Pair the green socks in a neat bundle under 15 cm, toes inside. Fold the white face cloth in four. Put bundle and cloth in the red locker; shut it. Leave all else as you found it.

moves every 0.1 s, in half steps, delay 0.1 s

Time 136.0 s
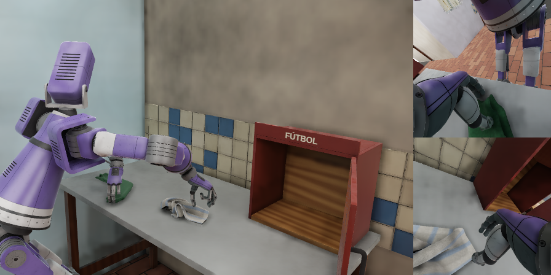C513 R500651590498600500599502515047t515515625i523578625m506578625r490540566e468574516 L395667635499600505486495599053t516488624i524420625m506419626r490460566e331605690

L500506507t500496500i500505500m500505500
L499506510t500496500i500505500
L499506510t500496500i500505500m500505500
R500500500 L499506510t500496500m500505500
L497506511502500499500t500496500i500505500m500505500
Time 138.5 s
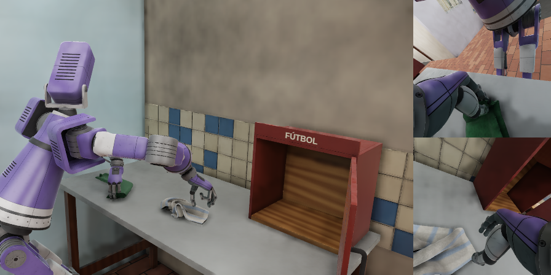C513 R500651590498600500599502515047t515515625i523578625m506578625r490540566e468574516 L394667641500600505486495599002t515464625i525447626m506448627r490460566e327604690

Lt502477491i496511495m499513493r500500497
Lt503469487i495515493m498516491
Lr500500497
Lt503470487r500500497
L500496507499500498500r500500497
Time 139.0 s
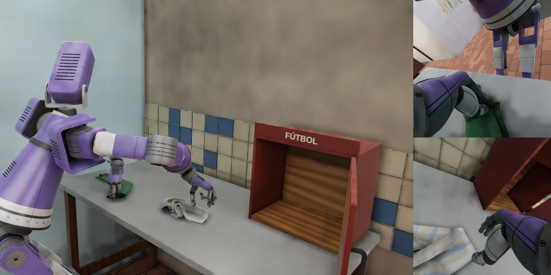C513 R500651590498600500599502515047t515515625i523578625m506578625r490540566e468574516 L394668641500600505486495599000t515463624i524447626m508448626r490460563e327604690

L503476517499500494500r500500497
L507456535498500489500r500500497
L509440553496498486500
L503442571495496484500r500499498
L498454581496492486500r500499498
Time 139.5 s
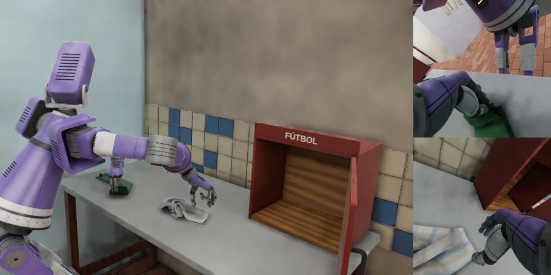C513 R500651590498600500599502515047t515515625i523578625m506578625r490540566e468574516 L395658650508600503485498599000t515463624i524447626m507448626r490460558e320598691

L494470590494490487500
L492488591494488490500r500499499e464478498
L489502593493484492500
L489514593494482494500r500499499
L488528577493484497500r500499499
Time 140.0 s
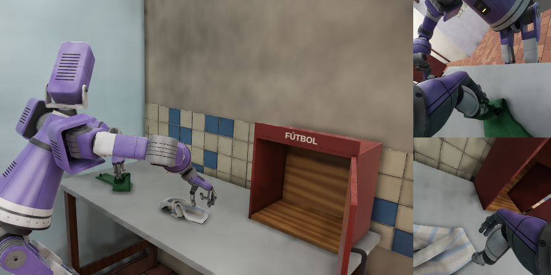C513 R500651590498600500599502515047t515515625i523578625m506578625r490540566e468574516 L394653671517599500475504597000t515462624i524447626m507448626r490458557e312594691

L491540550493486497500
L497540518495490499500
L501532495497496499500
L503520486
hold
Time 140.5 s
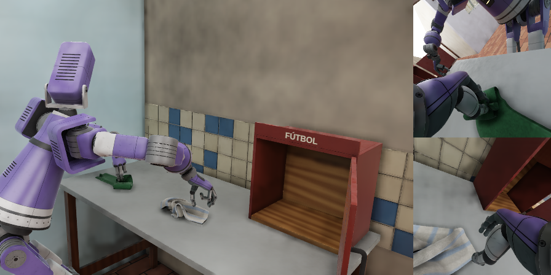C513 R500651590498600500599502515047t515515625i523578625m506578625r490540566e468574516 L393661681519598496466510593000t515462624i524447626m507448626r490457556e310597690

L501502497
hold
hold
L499498498t503476490i497512495m498512493r500500501
L500496500t501497498i500493500m499493499r500501504
L500494500t500523501i502474501m500475500r500501505
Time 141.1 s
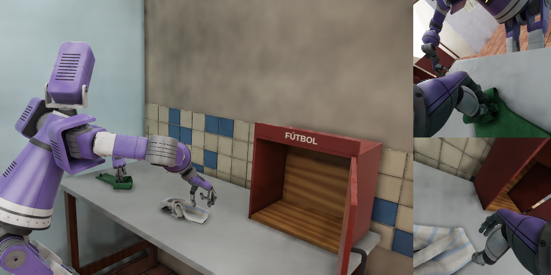C513 R500651590498600500599502515047t515515625i523578625m506578625r490540566e468574516 L393662680519598496466510593000t515462624i524446626m508448626r490457556e310597690

L500490500t500533501i501466500m500466500r500503507
L500484500t500533500i499473498m499471499r500502507
L496476505498498501500t500517499i498487498r500501505
L477462523498488504500t500505499m499495499
L455450546497474507500
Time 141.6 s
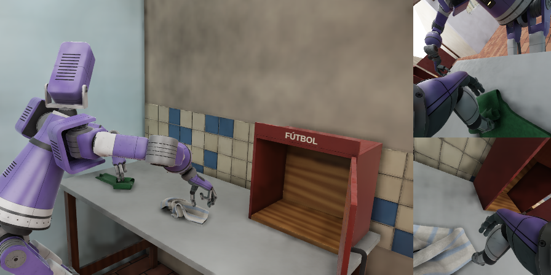C513 R500651590498600500599502515047t515515625i523578625m506578625r490540566e468574516 L392658681519598496465511593067t515495624i524413625m506412625r490460565e310596690

L440460562496466509500m500501500
L432480569496462512500
L428496574496462512500
L426504578496462512500
L426514575496464512500
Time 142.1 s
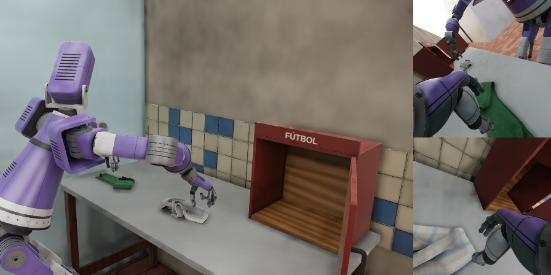C513 R500651590498600500599502515047t515515625i523578625m506578625r490540566e468574516 L373651700510599497434509575067t515495624i524412625m506413625r490460566e295587686

L430524573497466511500
L444534558498476508500
L459536541499484505500
L480526521
hold
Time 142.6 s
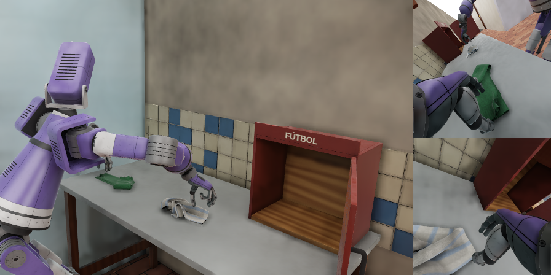C513 R500651590498600500599502515047t515515625i523578625m506578625r490540566e468574516 L360658713504600496420506560067t515495624i524412625m506413625r490460566e292587684

hold
hold
hold
hold
L517484494499482503500t500495500i500505500m500505500
L538470489500462507500
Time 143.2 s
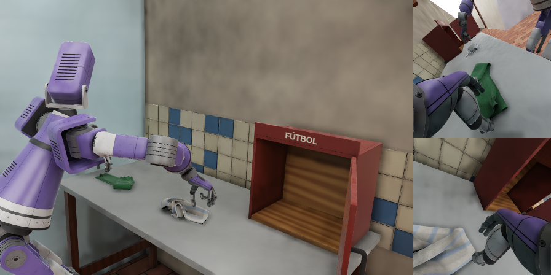C513 R500651590498600500599502515047t515515625i523578625m506578625r490540566e468574516 L360659713504600497420505560067t515495624i524412625m506413625r490460566e292587684

L549470484501454509500t500495500i500505500m500505500
L549484484501454509500t500495500i500505500m500505500
L549494484501454509500t500496500
L549498484501454509500t500499500i500501500m500501500e509494506
L549498484500454507500t500493500i500504500m500504500r500500499
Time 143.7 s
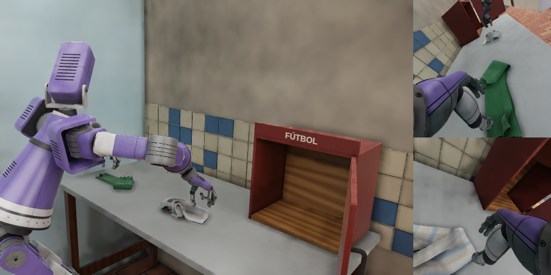C513 R500651590498600500599502515047t515515625i523578625m506578625r490540566e468574516 L372654709497600498403497522052t515487624i524420625m506420625r490460566e291584684

L550496486500454507500t500499500i500501500m500501500r500500501
L549500484498452508500t500494500i500503500m500503500r500499500
L548500487498454508500t500501500i500499500m500499500r500500501
L552502485501452509500
L552504485501452509500i500499500
